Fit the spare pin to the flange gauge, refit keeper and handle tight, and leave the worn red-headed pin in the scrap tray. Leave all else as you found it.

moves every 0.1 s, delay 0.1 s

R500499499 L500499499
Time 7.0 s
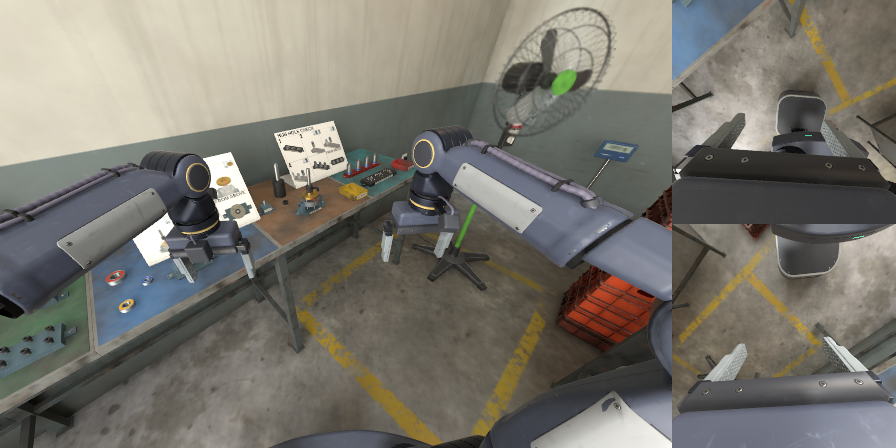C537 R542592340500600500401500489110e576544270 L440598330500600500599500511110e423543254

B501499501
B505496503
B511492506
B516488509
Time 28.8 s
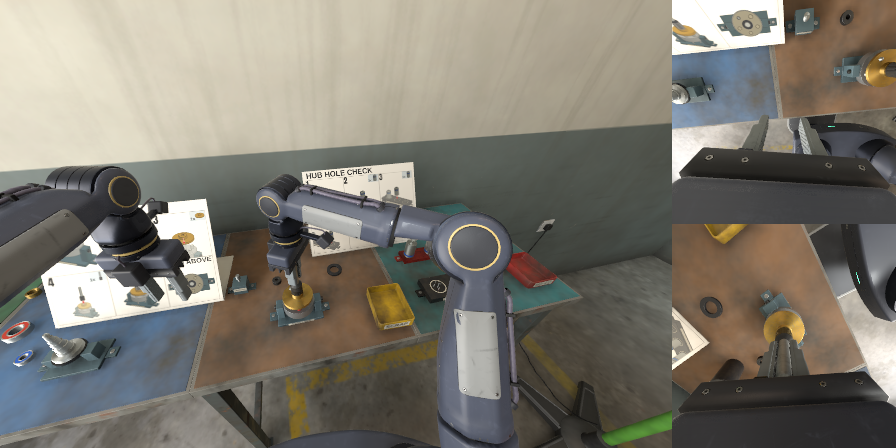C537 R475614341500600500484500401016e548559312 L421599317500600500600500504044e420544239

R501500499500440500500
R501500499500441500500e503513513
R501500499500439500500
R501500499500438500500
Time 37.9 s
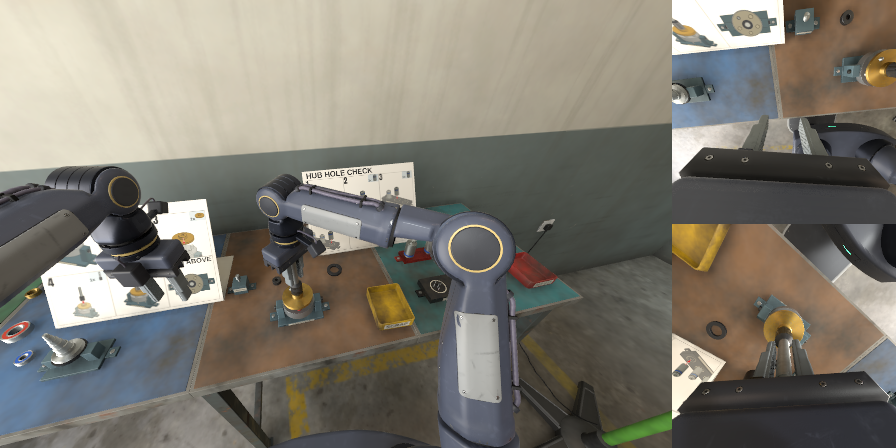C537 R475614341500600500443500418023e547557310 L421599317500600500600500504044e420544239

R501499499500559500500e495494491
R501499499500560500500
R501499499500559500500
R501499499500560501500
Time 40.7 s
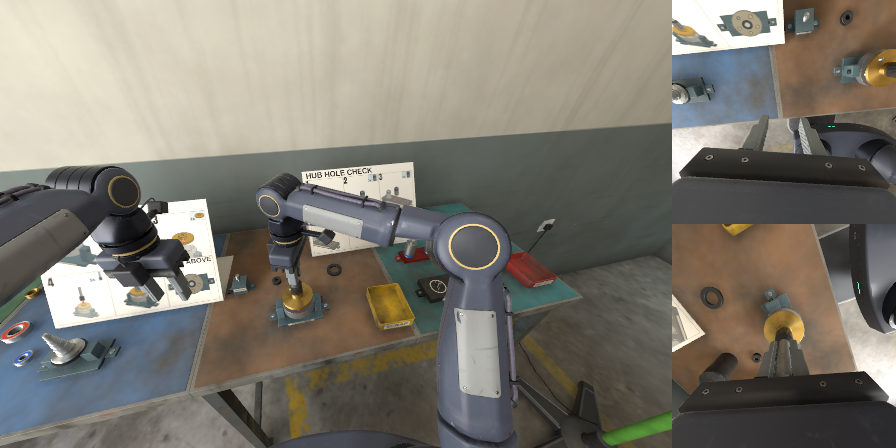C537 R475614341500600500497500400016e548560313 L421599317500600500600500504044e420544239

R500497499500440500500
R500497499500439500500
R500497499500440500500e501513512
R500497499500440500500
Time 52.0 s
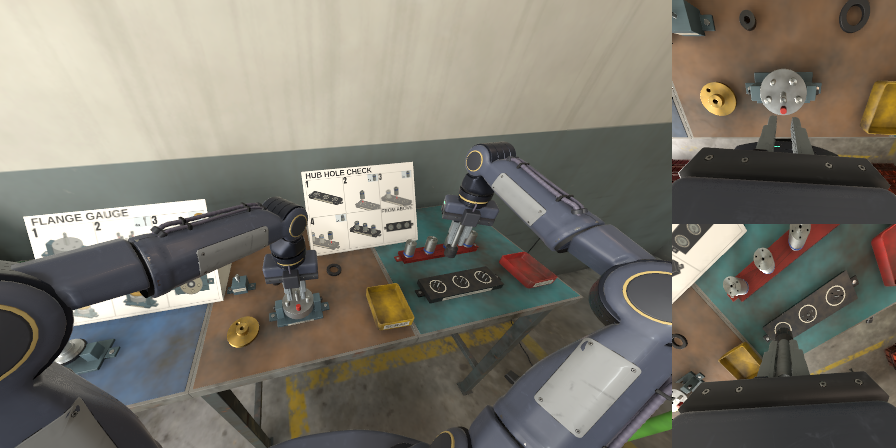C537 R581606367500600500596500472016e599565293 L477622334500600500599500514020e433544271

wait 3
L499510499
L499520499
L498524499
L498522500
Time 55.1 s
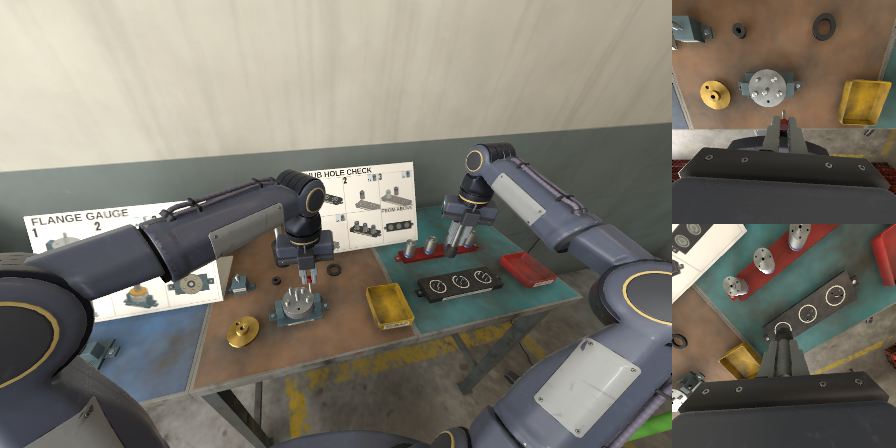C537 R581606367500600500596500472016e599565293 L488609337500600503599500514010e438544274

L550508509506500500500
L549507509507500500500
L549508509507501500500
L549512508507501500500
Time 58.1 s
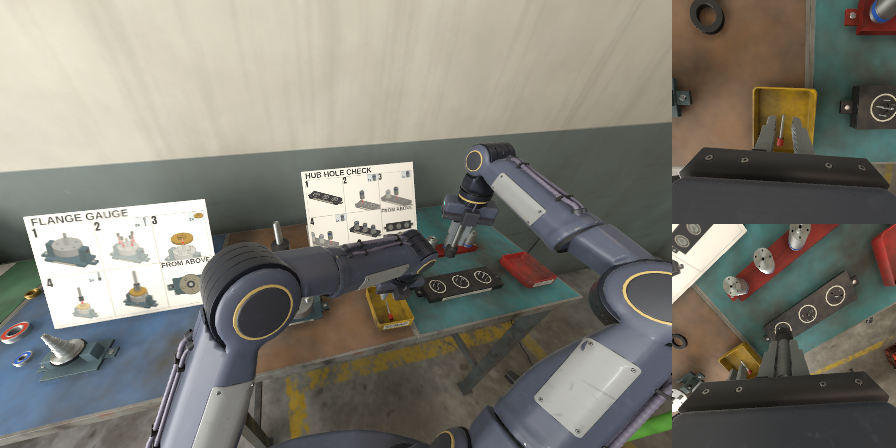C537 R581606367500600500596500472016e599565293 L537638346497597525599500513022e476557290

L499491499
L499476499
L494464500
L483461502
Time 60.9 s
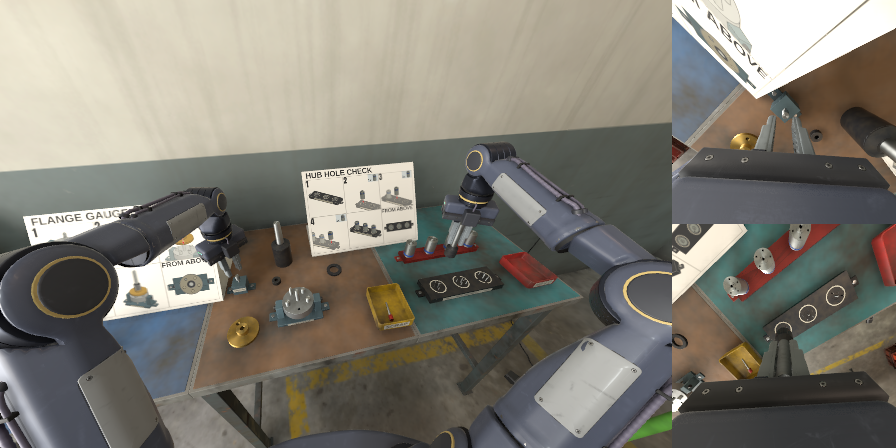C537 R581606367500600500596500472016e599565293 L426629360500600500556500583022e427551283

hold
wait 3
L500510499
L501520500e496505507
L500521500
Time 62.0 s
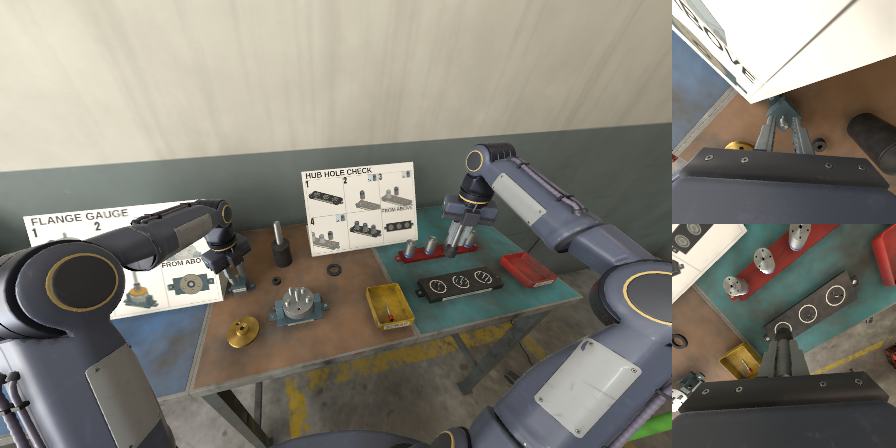C537 R581606367500600500596500472016e599565292 L427637360500600500556500583022e426552286

L499499499500500500478
L499499499
hold
hold
hold
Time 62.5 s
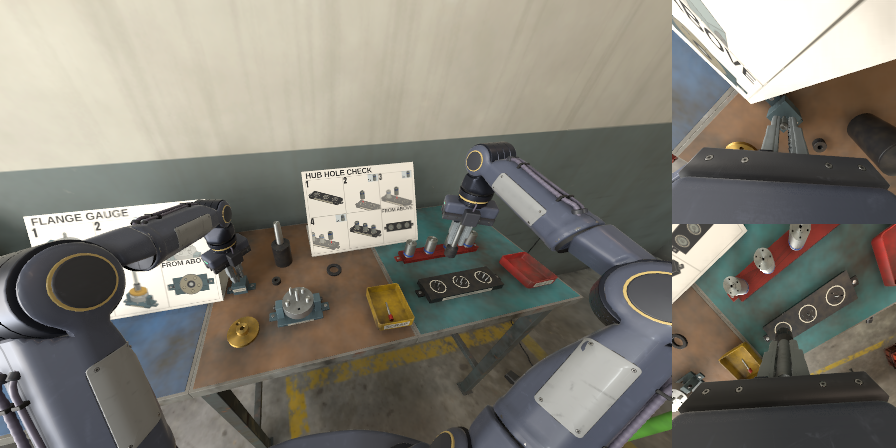C537 R581606367500600500596500472016e599565293 L427637360500600500556500583011e426552286

hold
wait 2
L500492499
L500484499
L500476499
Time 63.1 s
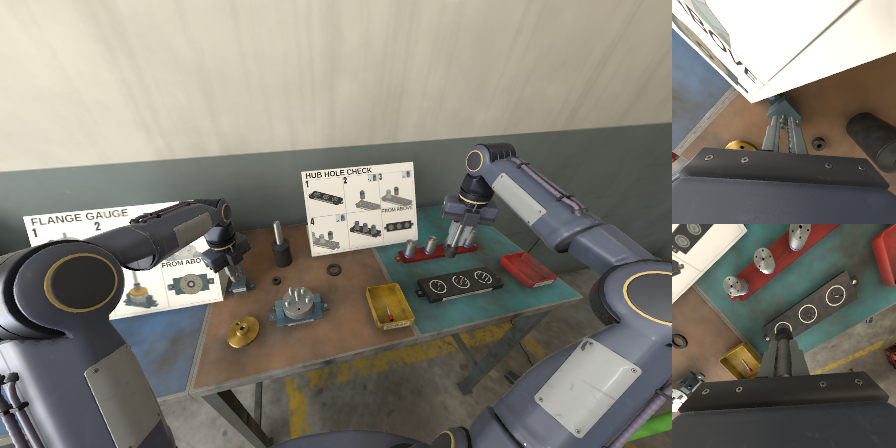C537 R581606367500600500596500472016e599565292 L427635360500600500556500583010e426552286

L500470499500501500500
L503462497500506500500
L509456494500511500500
L520461487500513500500
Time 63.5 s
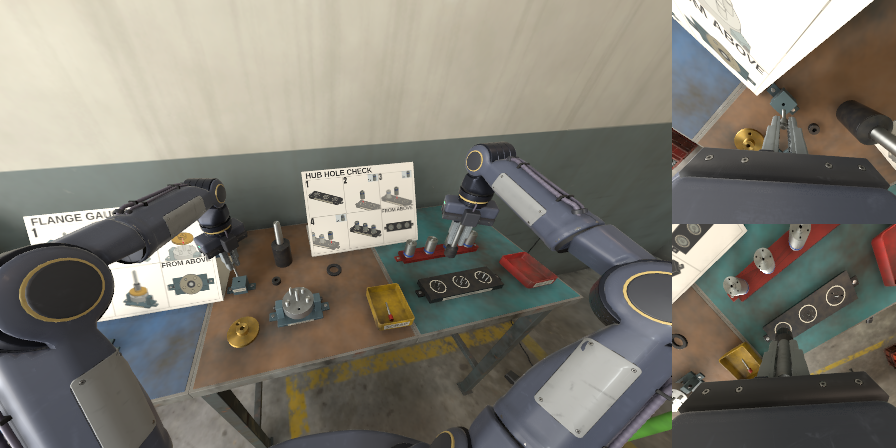C537 R581606367500600500596500472016e599565292 L428623360500600500559500581010e427550282

L531470482500514500500
L539481478500514500500
L544490475500514500500
L544495474499514500500
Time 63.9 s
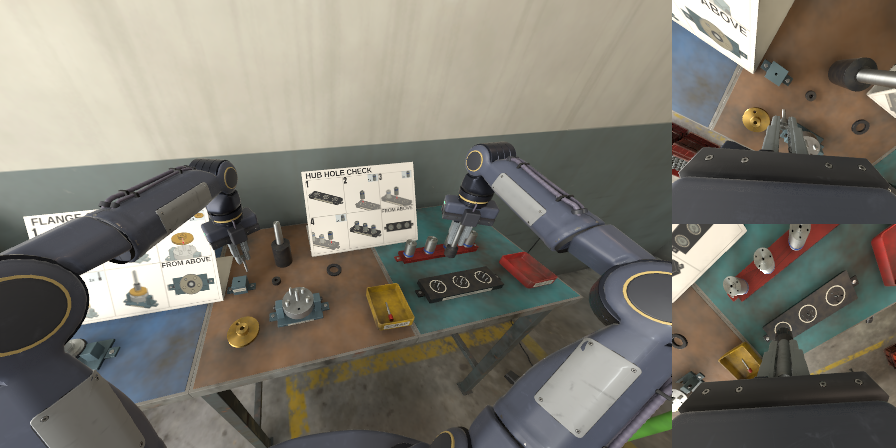C537 R581606367500600500596500472016e599565293 L440610354500600500575500567010e429547276

L546496474499514500500
L544496475500513499500
L545496474500514499500
L542498476500514500500
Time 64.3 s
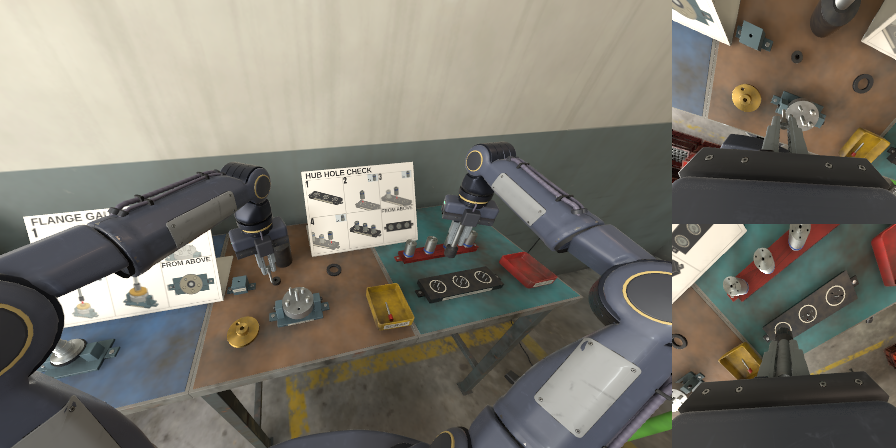C537 R581606367500600500596500472016e599565293 L460608343500600500587500550010e431544270

L537503479500514500500
L524515485500514499500
R499498499 L513525491500514499500
L504526496500514500500
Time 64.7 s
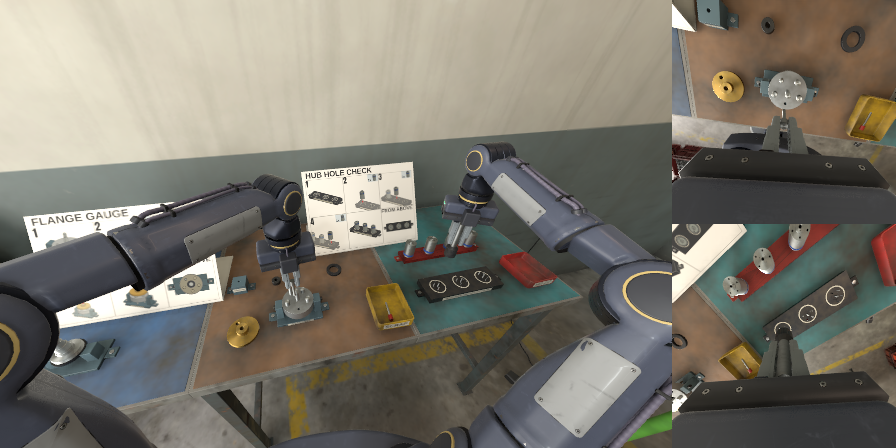C537 R581606367500600500596500472016e599565293 L476612335500600500596500528010e433543269

L501521499500513500500
L499511499500508500500
L499504499
hold
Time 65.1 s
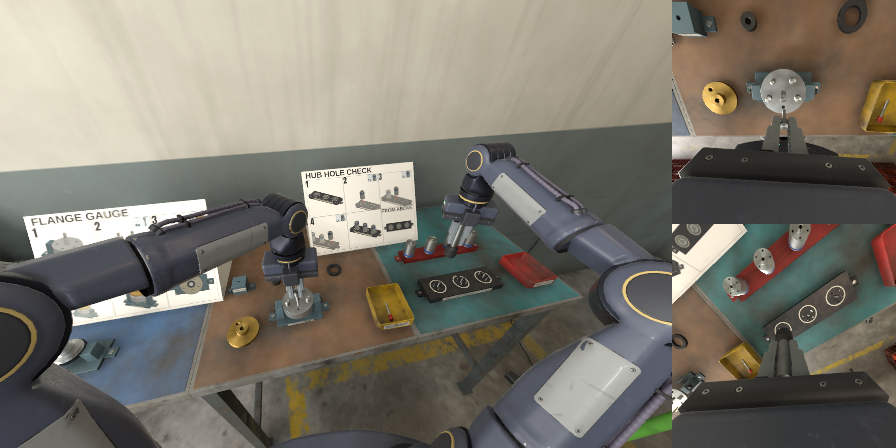C537 R581606367500600500596500472016e599565293 L477620334500600500599500513010e433544271

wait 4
L498503498500500499500
L498507498
L498508499
L499507499
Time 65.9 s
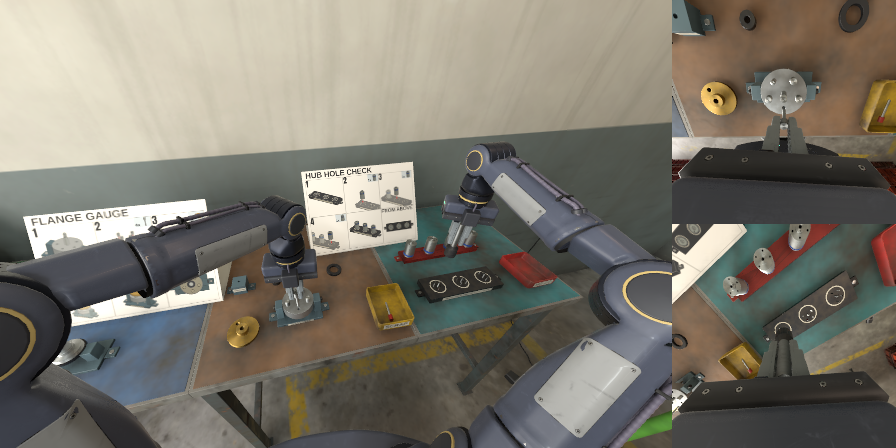C537 R581606367500600500596500472016e599565293 L476621334500600500599500513010e433544271

L499505499
L499504499
hold
hold
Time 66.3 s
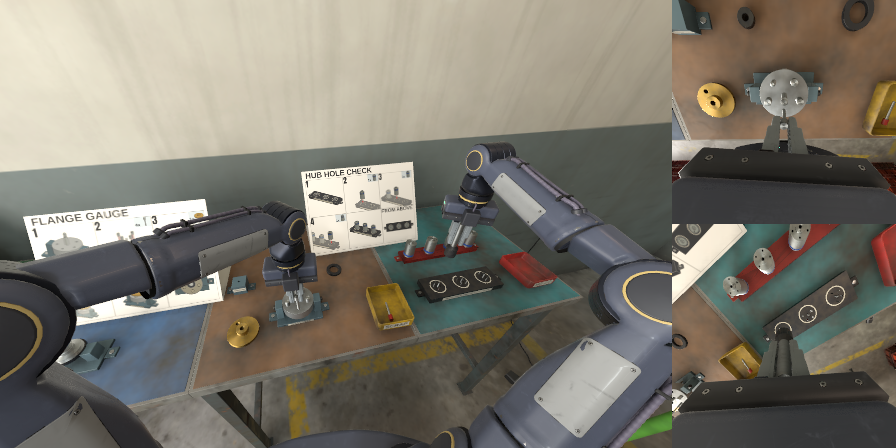C537 R581606367500600500596500472016e599565293 L476624334500600500599500513010e433544272

hold
L500506498
L500512499
L499515499
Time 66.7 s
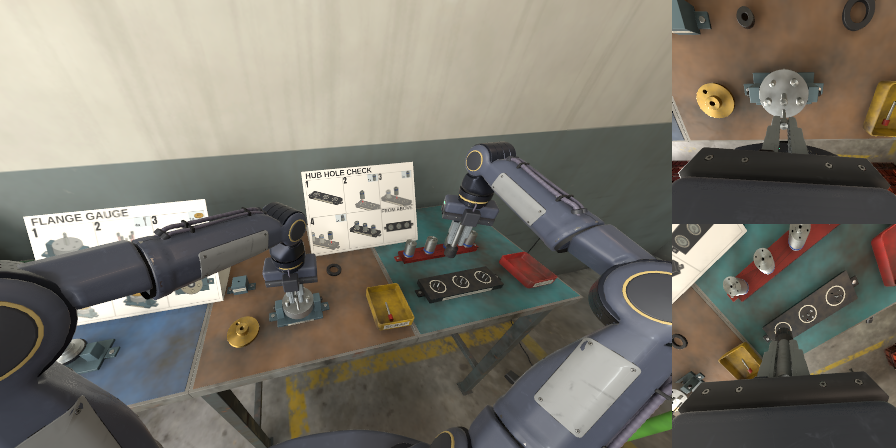C537 R581606367500600500596500472016e599565293 L476625334500600500599500513010e433544272

L499515499
L499514498
L499511499
L499508499
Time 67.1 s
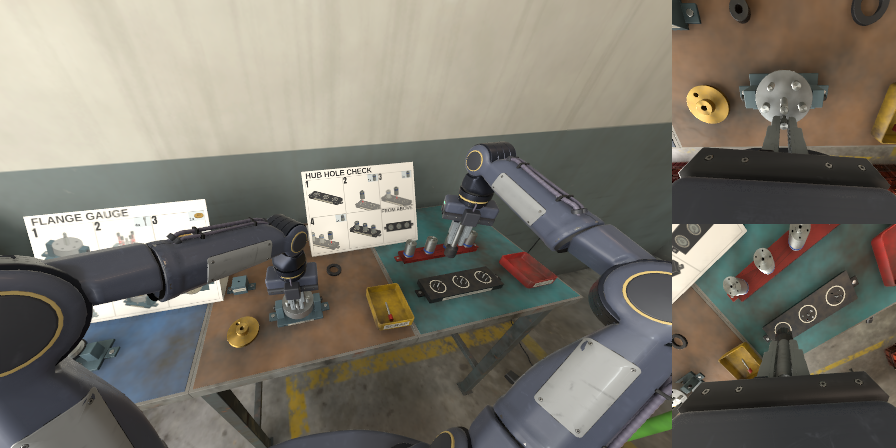C537 R581606367500600500596500472016e599565293 L476632334500600500599500513010e434545274

L499505499
hold
hold
hold
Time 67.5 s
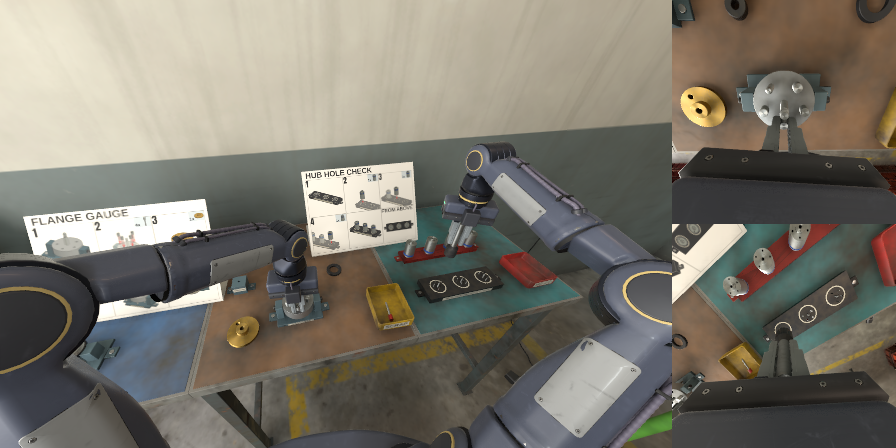C537 R581606367500600500596500472016e599565293 L476635334501600500599500513010e434545275

L499499499500500500510
L499499499500500500509
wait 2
L500495499
L500486499
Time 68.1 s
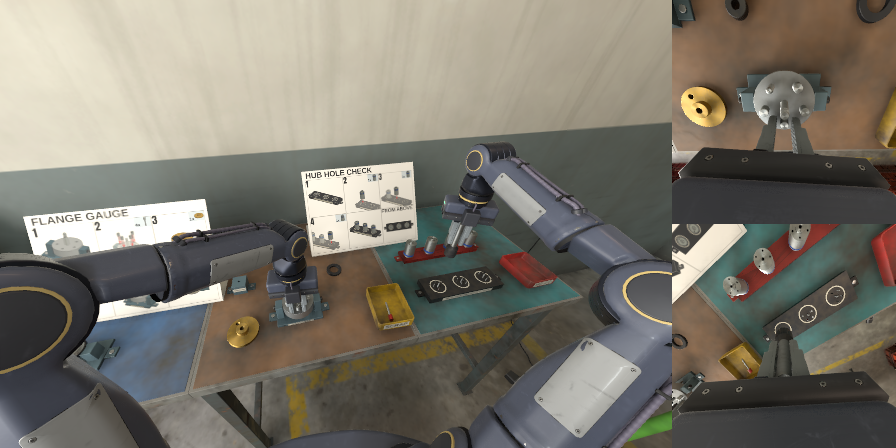C537 R581606367500600500596500472016e599565293 L476635334500600500599500513020e434545275

L499477499
L499470498
L495468497500500500508
L487471496
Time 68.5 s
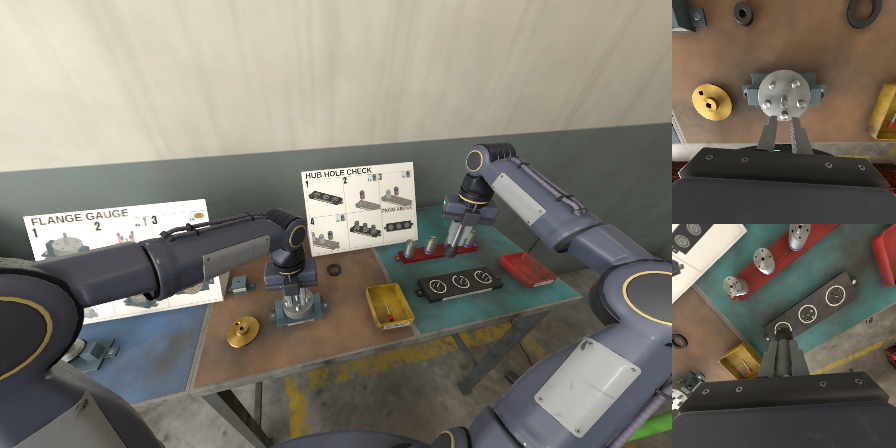C537 R581606367500600500596500472016e599565293 L476626334501600500599500513019e433544272

L474482494500500500516
L460493492
L450501489500500500509
L447504488
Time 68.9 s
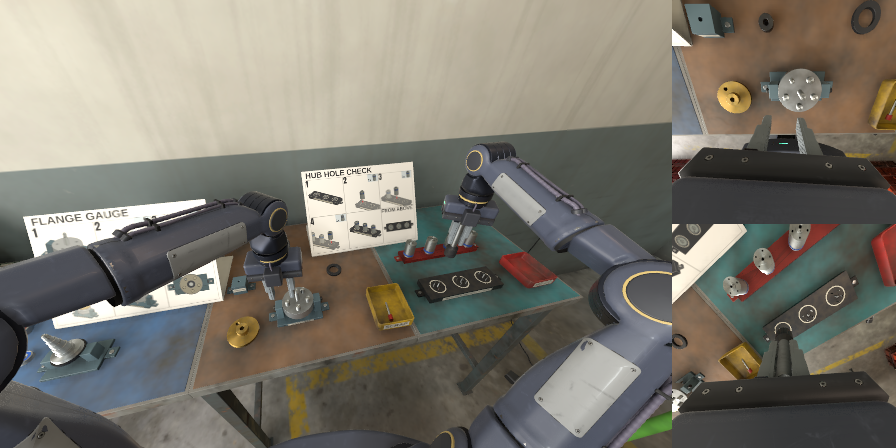C537 R581606367500600500596500472016e599565293 L466618332501600500599500513035e428543264

L450508489
L453515489
L464523492
L481531495
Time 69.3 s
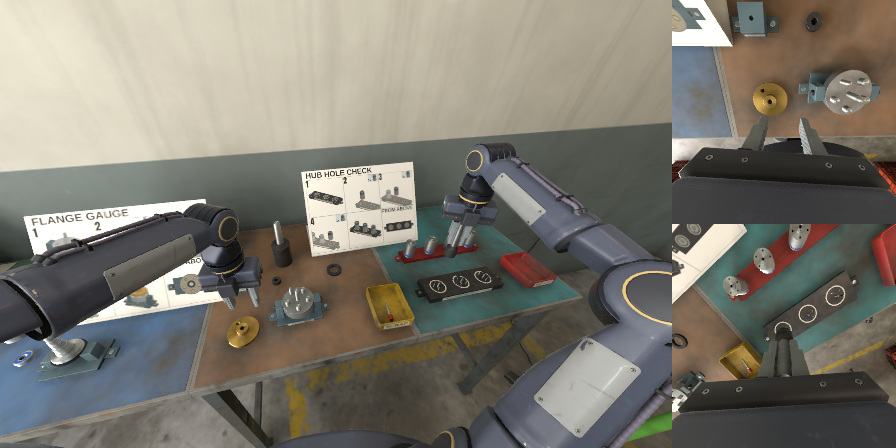C537 R581606367500600500596500472016e599565293 L445622327501600500599499513044e423543255

L493532498
L498527499501499500500
L500517499
hold
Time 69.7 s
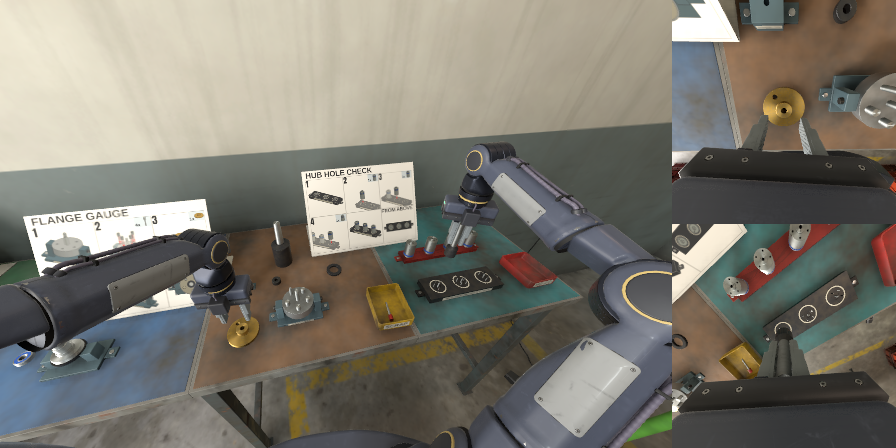C537 R581606367500600500596500472016e599565293 L440634326501600500599499514044e422543257

hold
L499499499
hold
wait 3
L500508499
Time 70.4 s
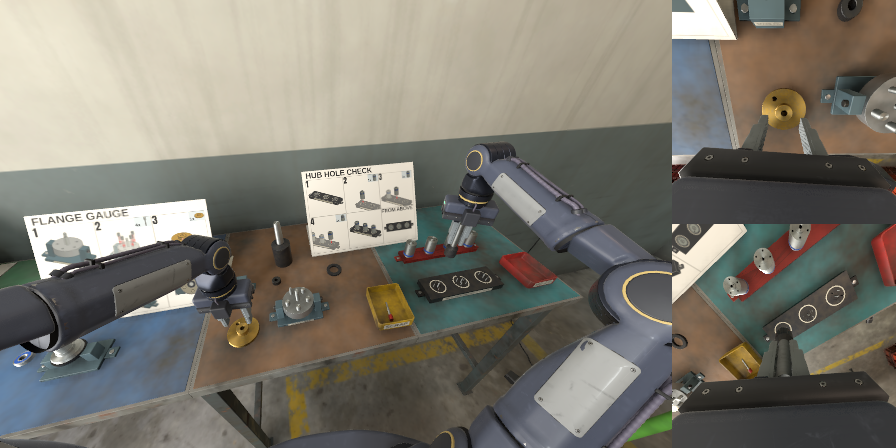C537 R581606367500600500596500472016e599565293 L440637326501600500599499514044e422543257

L500517499
L499520499499500501500
L499518499
L500514499
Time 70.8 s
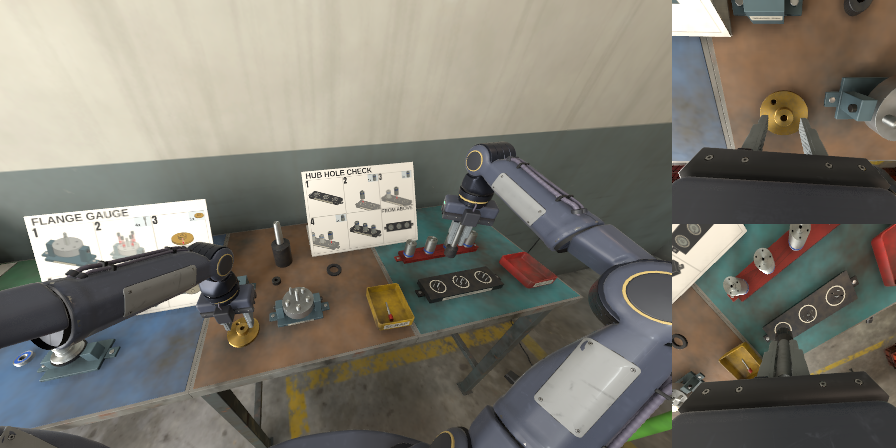C537 R581606367500600500596500472016e599565293 L440642326500600500599500514044e423544261

L500510499
L500505499
hold
hold
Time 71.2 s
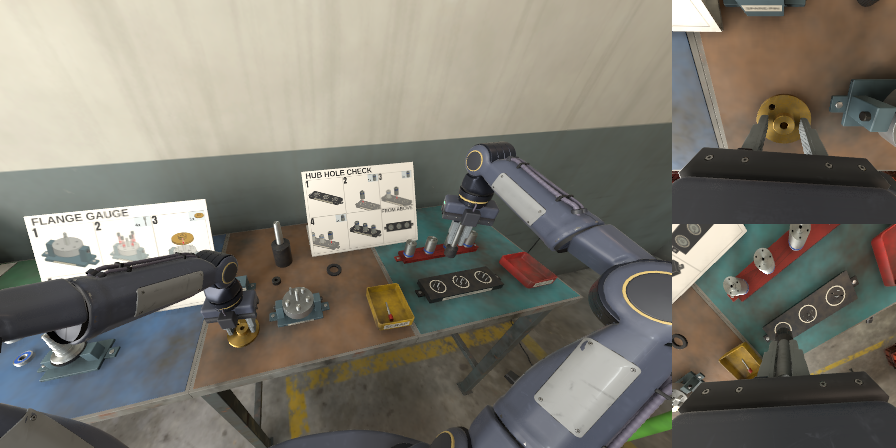C537 R581606367500600500596500472016e599565293 L440647326500600499599500514044e423544264

L499499499500500500460
L499500499500500500460
L499500499500500500460
hold
L500499499501500500470
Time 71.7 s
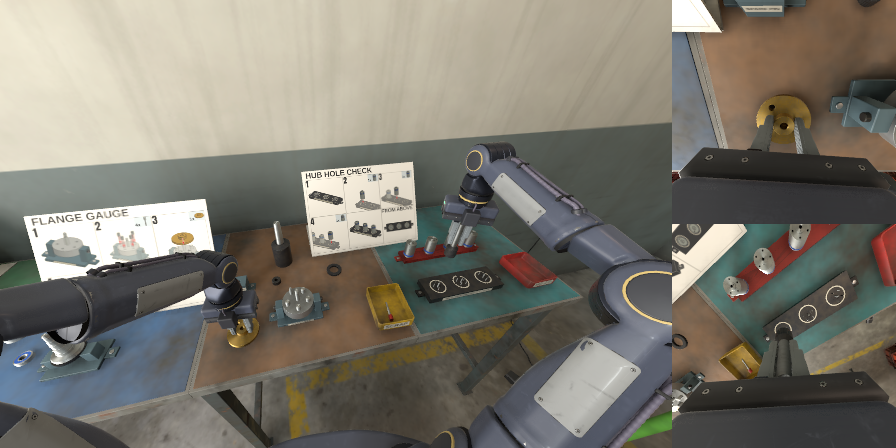C537 R581606367500600500596500472016e599565293 L440647326500600499599500514030e423544264

hold
L500499499500500500500
hold
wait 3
L500484499
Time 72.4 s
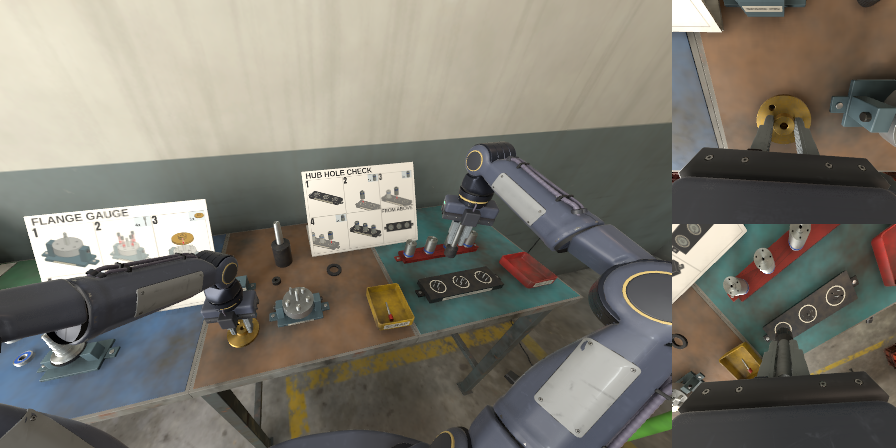C537 R581606367500600500596500472016e599565293 L440647326500600500599500514029e423544263

L500468499
L500454499
L502448500
L511448504
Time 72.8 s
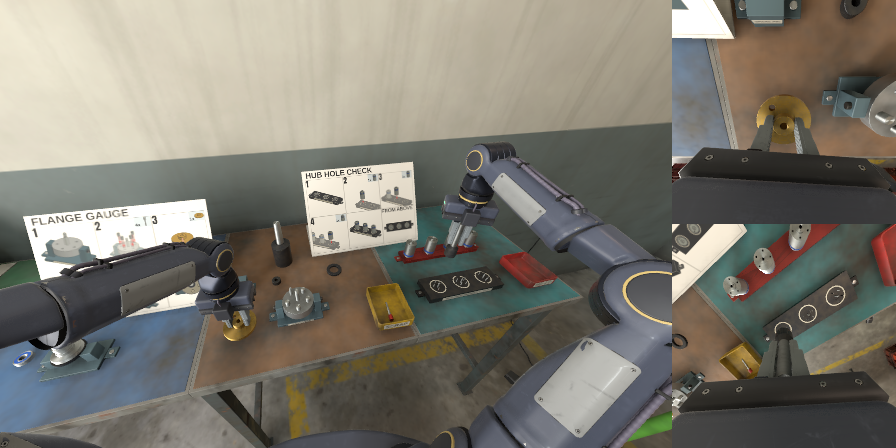C537 R581606367500600500596500472016e599565293 L440636326500600500599500514029e422543257

L522454509
L536469515500501500500
L545484518
L548493519
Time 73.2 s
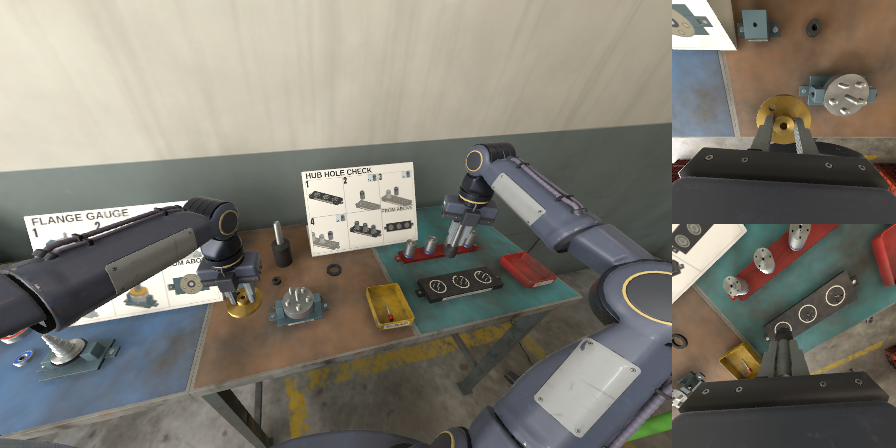C537 R582606367500600500596500472016e599565293 L449617330500600500599500513029e424543258

L546496518
L543498516
L533501513
L520508507
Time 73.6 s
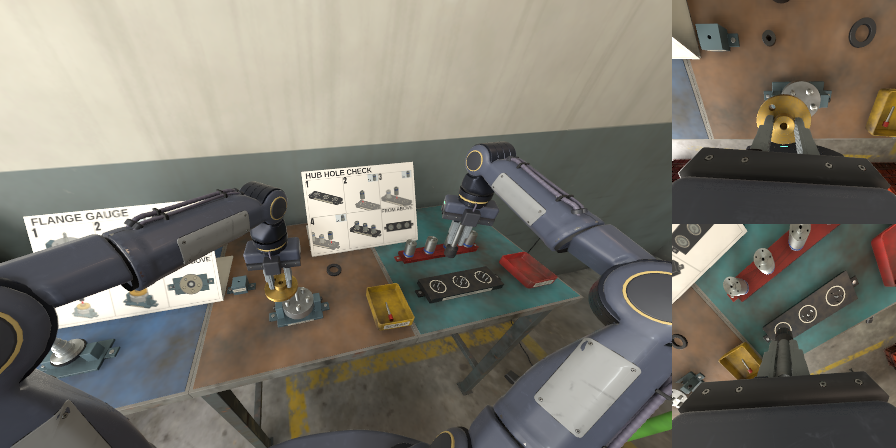C537 R581606367500600500596500472016e599565293 L469616339499600499599501513029e432544271

L509513503
L502509500
L499503499
hold
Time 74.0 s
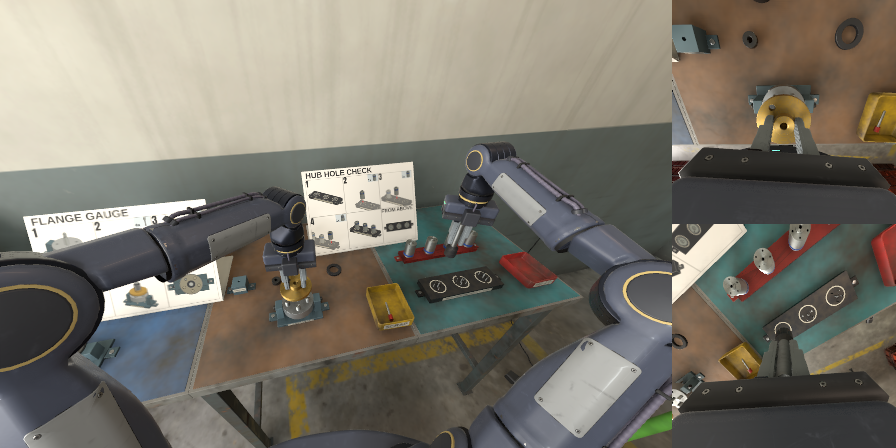C537 R581606367500600500596500472016e599565293 L475620341500600500599500513029e435545276

hold
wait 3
L499499499
L499501499
L499503498500500499500
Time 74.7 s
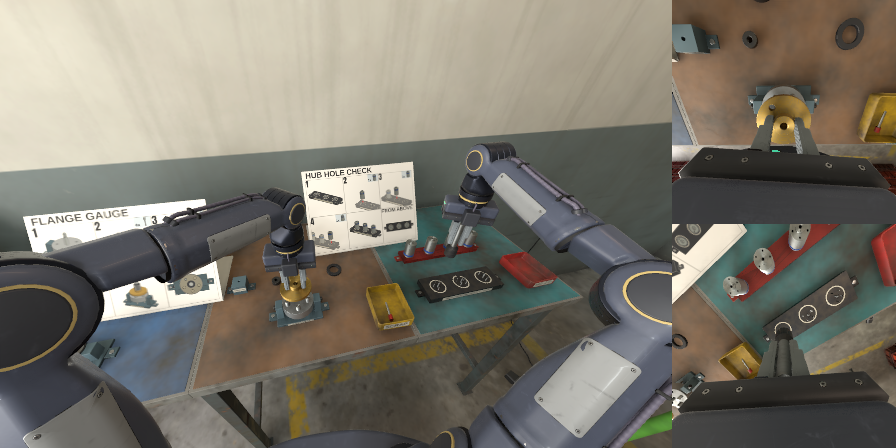C537 R581606367500600500596500472016e599565293 L475621341500600500599500513029e435545276

L499503498
L499503499
L499504499
L499504499
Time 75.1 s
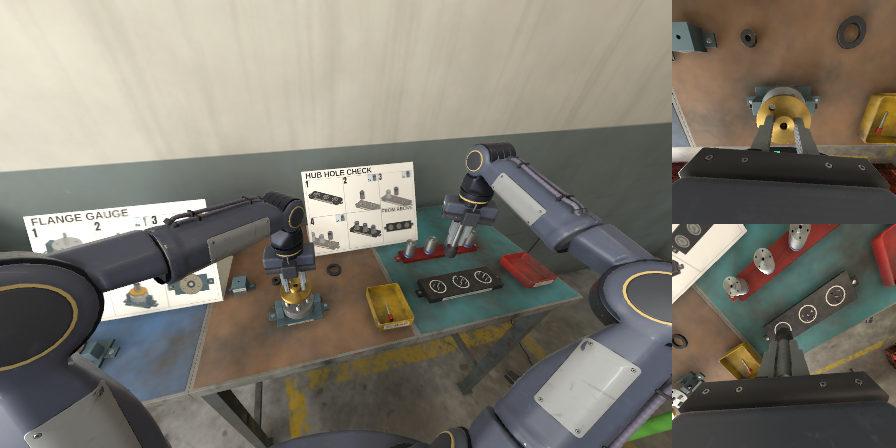C537 R581606367500600500596500472016e599565293 L475623341501600500599500513029e435545276

L499504499
L499504499
L499504499
L499503499
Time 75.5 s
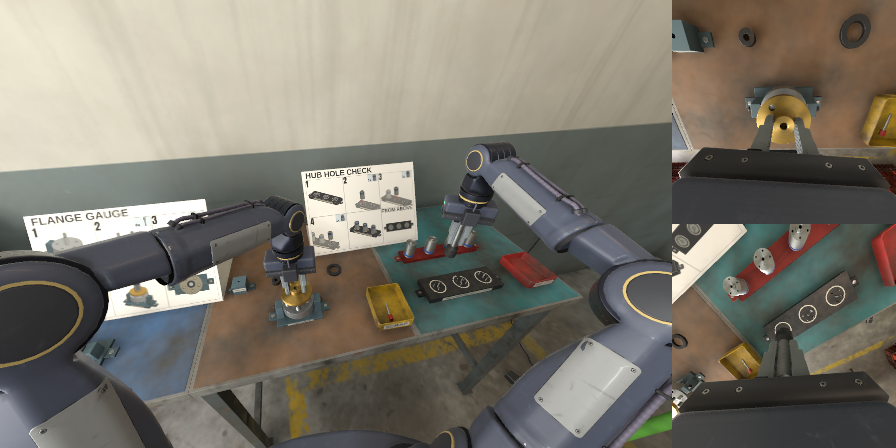C537 R581606367500600500596500472016e599565293 L475625341500600500599500513029e435546277

L499503499
L500504498
L500504498
L499503499
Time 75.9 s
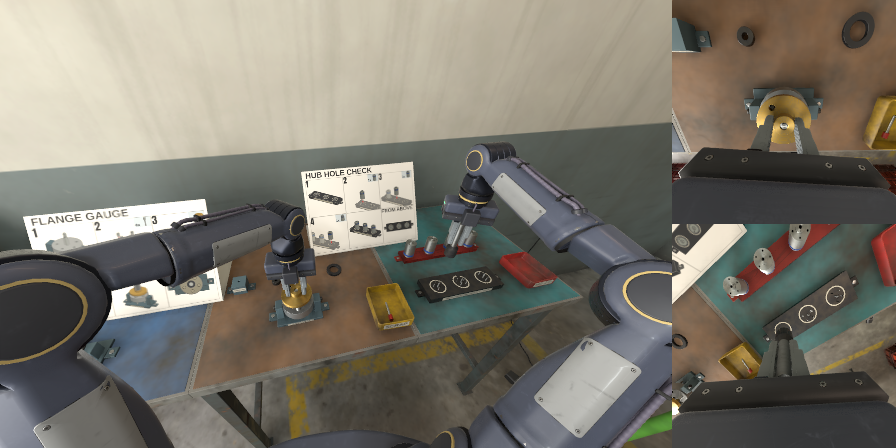C537 R581606367500600500596500472016e599565293 L475628341500600500599500513029e435546277

L499502499
L499501499
hold
hold
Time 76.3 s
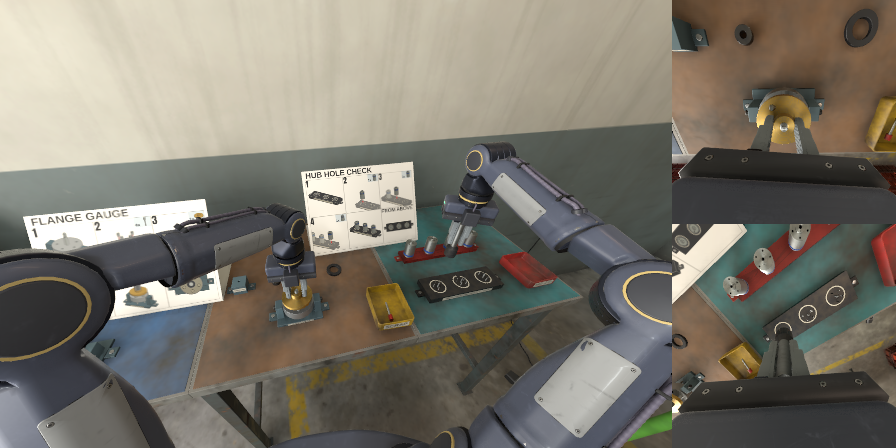C537 R581606367500600500596500472016e599565293 L475629341500600500599500513029e435546278

L499500499501500500513
hold
hold
hold
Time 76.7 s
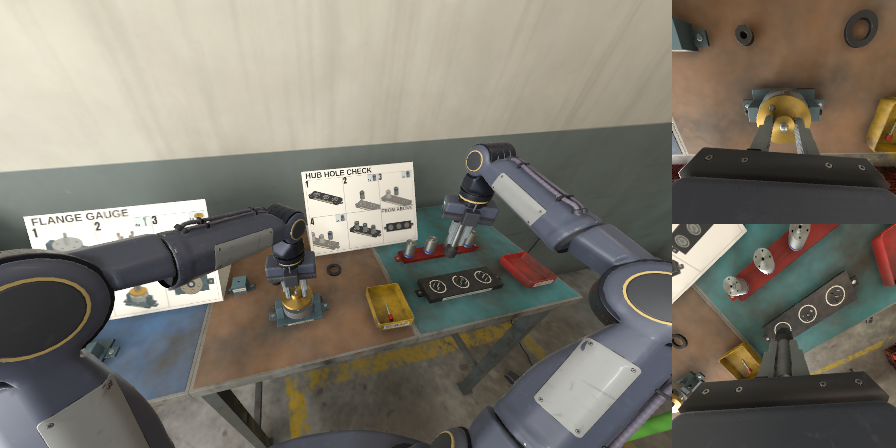C537 R581606367500600500596500472016e599565293 L475629341500600500599500513038e435546278

hold
hold
L500493499
L500481499
L495470497
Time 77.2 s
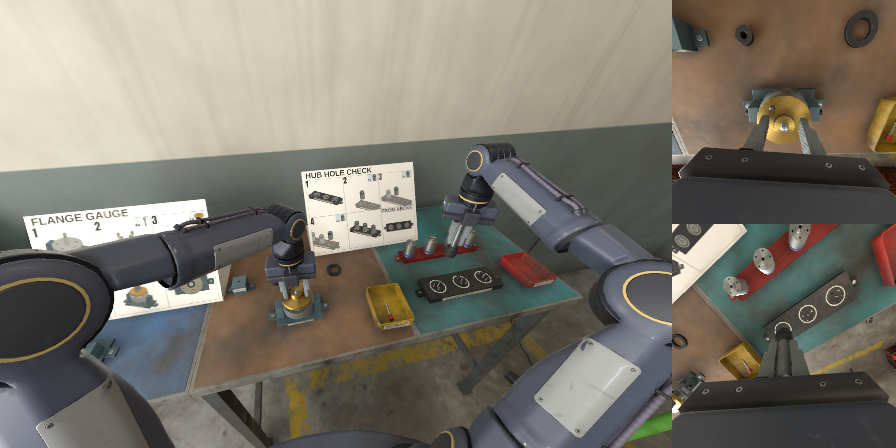C537 R581606367500600500596500472016e599565293 L475629341500600500599500513042e435546277

L487465493
R491498497500497500500 L476467489
R477498494500493500500 L463475484
R463497490501489500500 L455483481
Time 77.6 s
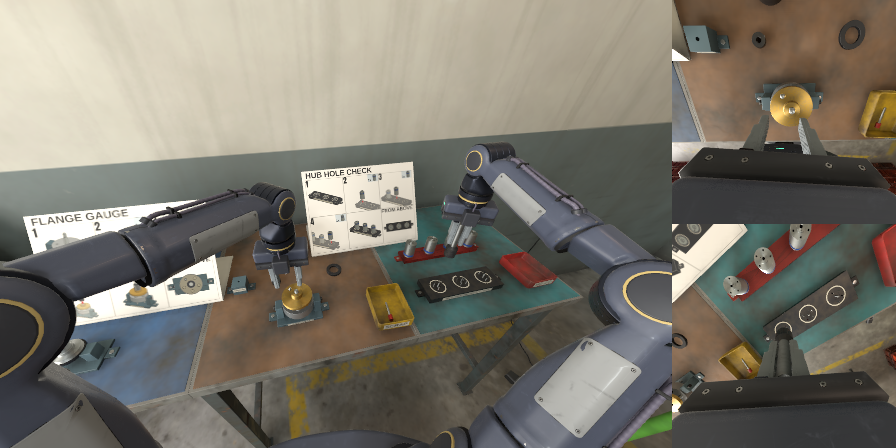C537 R580606367500600500596500474016e599565293 L470615339500600501599500513042e431544270

R453497488501488500500e495497503 L452485480
R448498487500488500500 L453486479
R446499487499487500500 L453486479
R447499486500488500500 L454486480
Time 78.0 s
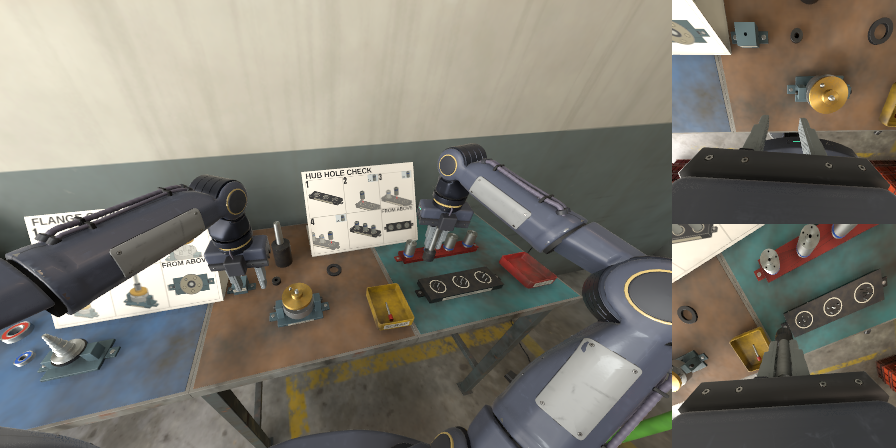C537 R562606363500600501600500490016e596563294 L450608331501600501599499513042e424543256

R447498486500488501500 L454486480
R448498487500488501500 L457487481
R447498487500488500500e482504522 L462488484
R446498487500488500500 L468490486
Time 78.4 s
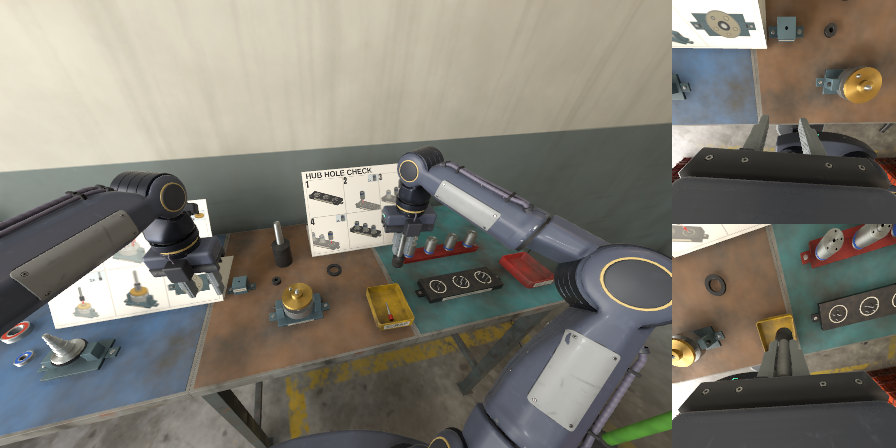C537 R539606357500600500600500509016e590563299 L431603322501600501599499513042e421543244

R447499487500488500500 L475492489
R448499486500488501500 L484495492
R448498487500488501500 L494497496
R447498487500488500500
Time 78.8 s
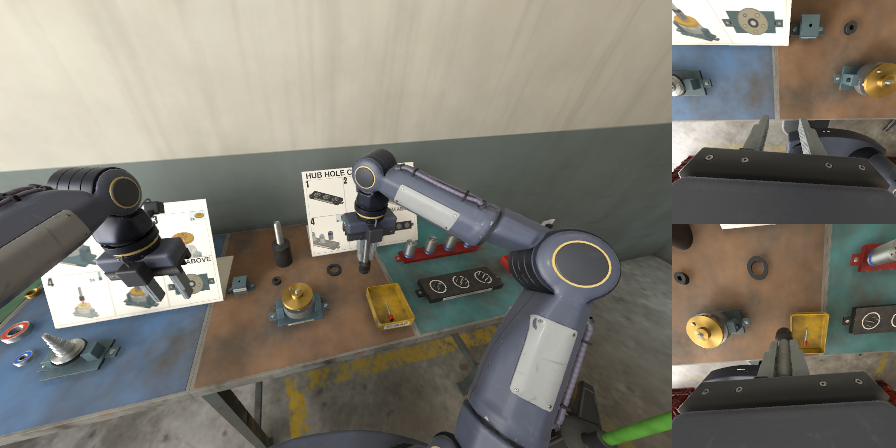C537 R516606351500600500596500527016e580564309 L420599318501600500599499513042e420544239

R447498487500488500500
R448498487500488501500e461507520
R449499487500488501500e460508517
R453500488501488500500e460507513
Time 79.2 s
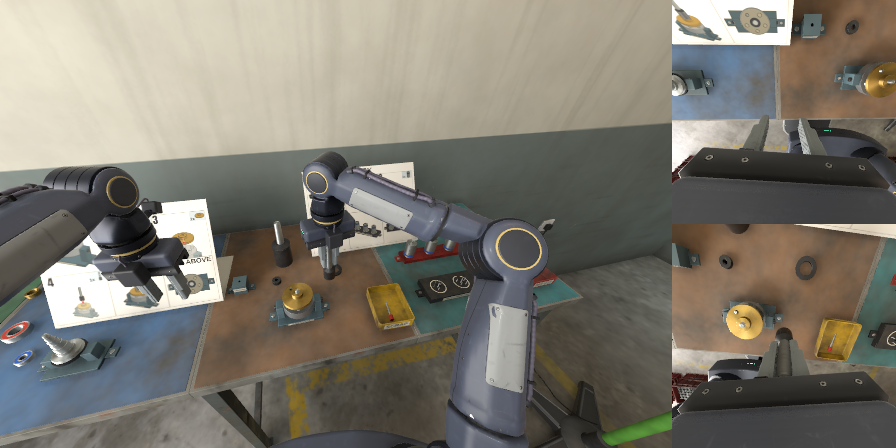C537 R494606346500600500590500544016e564566318 L420599318500600500599500513042e420544239

R460502489501488500500
R472506492500487501500
R487513496500488501500
R496513498500490500500
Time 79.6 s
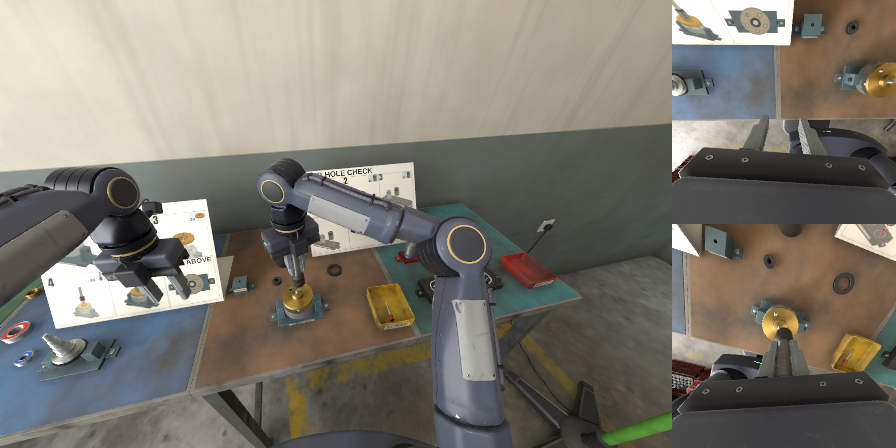C537 R476607342500600500580500559016e550569322 L420599318500600500599500513042e421544239

R500506499
hold
hold
hold
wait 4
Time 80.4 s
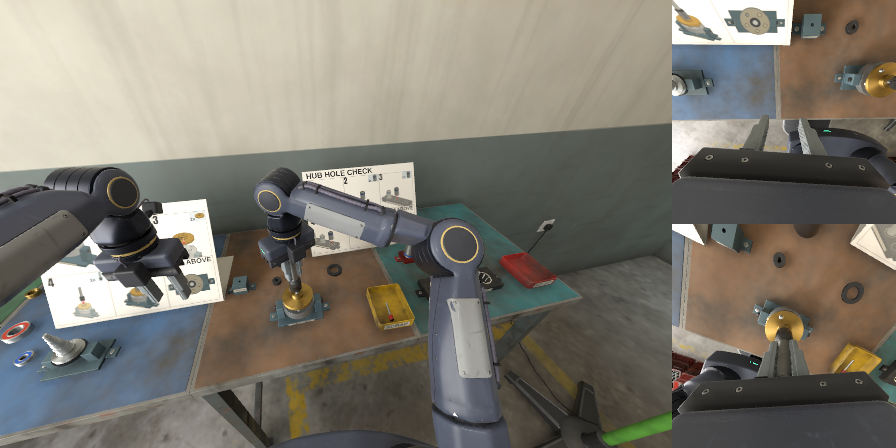C537 R475611342500600500575500566016e549571323 L420599318500600500599500513042e420544239

hold
R503499499 L502499499
hold
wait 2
R500501499
